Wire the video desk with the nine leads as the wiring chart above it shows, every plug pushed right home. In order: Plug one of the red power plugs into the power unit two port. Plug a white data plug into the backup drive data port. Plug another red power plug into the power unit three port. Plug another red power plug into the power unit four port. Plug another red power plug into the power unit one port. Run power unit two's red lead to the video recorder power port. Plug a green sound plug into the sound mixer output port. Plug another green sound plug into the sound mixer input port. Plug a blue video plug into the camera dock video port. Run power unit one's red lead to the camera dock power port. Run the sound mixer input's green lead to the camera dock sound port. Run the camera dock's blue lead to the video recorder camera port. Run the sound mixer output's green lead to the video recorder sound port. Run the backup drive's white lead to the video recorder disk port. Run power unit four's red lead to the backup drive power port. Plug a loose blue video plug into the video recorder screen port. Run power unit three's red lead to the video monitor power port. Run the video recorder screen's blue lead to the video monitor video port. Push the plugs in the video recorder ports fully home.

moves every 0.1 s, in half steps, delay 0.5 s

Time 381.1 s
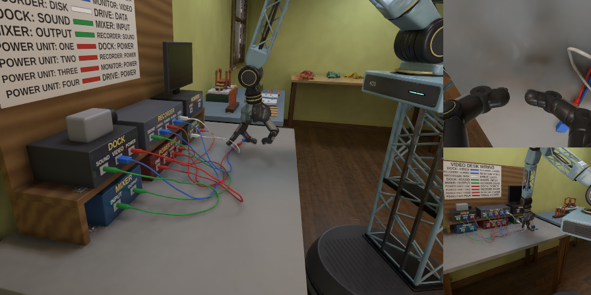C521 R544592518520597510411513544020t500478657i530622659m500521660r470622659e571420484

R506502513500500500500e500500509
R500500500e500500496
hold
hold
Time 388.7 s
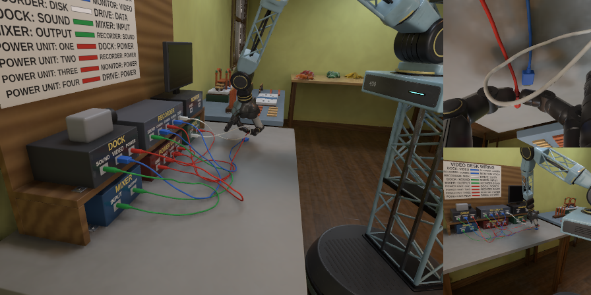C521 R536594553517592536421491561004t500486658i530607671m500513660r470605672e563434476

R510488554
R502478545502496501500t500518488i500504497m500473481
R496466548502486501500t500516489m500475483r500502499
R491460548499472502500t500513491i500502499m500480487r500499500
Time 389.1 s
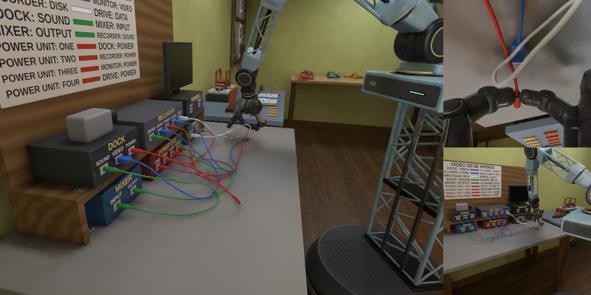C521 R538592565515592537418490556004t500486658i530604673m500513660r470605672e562433483

R483462530499466502500t500510493m500484490r500499500
R475466504501464503500t500512492i500505497m500481488
R467470486501462503500t500514491m500478486r500497501
R462470485501462503500t500516489i500503498m500476483r500496502
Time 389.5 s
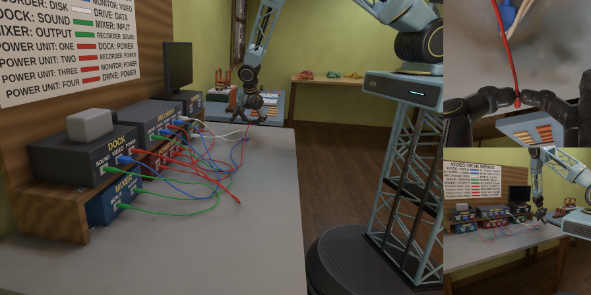C521 R540588577512592539414490549004t500486659i530602674m500513660r470606672e564429494

R460470493499462502500t500518488m500473481r500495502
R460470493499462502500t500519486m500471478r500495502
R463470497499462502500r500496502
R465472496499462502500r500496502
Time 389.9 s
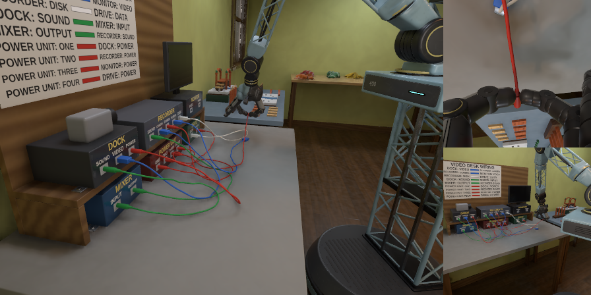C521 R535581581501592540405489528004t500486659i530605672m500513660r470604672e569422499

R465474496499462502500
R470476497499462502500
R471478498498462503500
R474482497498464503500
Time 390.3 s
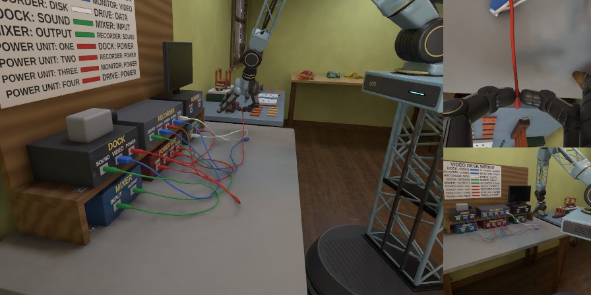C521 R526575579488592538401489497004t500486659i530606672m500513660r470597675e576414505

R476486498498464503500
R478488494497462501500
R482490495497462501500
R484492496497462501500
